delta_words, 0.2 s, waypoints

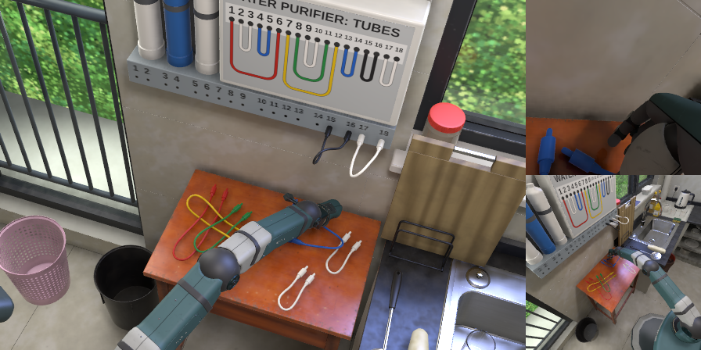R 249 1628 1157, -8 97 23, 84 -6 54, 25, tips 15 19 124, 16 74 125, 6 44 73. Base. Camera 1649, 3 78 63, 100 -4 0

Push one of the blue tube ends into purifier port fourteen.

R left 1 up 1 near 5 tipnear 3 ccw 1 tipleft 1 open 2t500499500i500500500m500500501 B500500500
